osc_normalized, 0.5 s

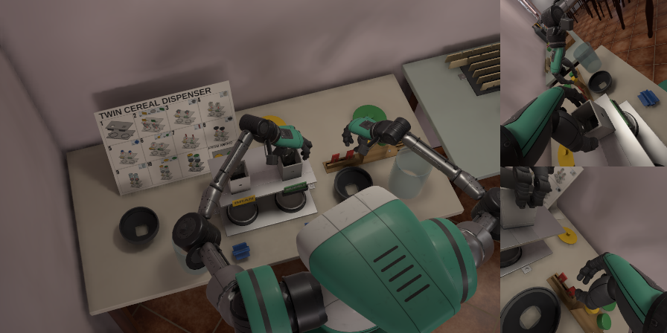R 542 -238 914, 3 6 -100, 93 38 5, 15, tips 15 32 124, 24 61 125, 7 62 125, -10 40 66, -21 39 59. L 519 -24 976, 1 1 -100, 1 100 1, 71, tips 15 -4 124, 24 -90 125, 7 -90 125, -10 -40 65, -22 -40 58. Base. Camera -319 304 2464, 49 -12 -86, -27 -96 -2

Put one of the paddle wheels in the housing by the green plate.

[0.000, 0.000, 0.000, 0.000, 0.000, 0.000, 0.69, 0.000, 0.000, 0.000, 0.000, 0.000, 0.000, 0.000, 0.000, 0.000, 0.000, 0.000, 0.000, 0.000, 0.000, 0.000, -0.019, -0.006, 0.227, -0.015, -0.003, 0.041, -0.50, 0.000, 0.000, 0.000, 0.000, 0.000, 0.000, 0.000, 0.000, 0.000, 0.000, 0.000, 0.010, 0.000, 0.006, 0.007, 0.000, 0.000, 0.000]
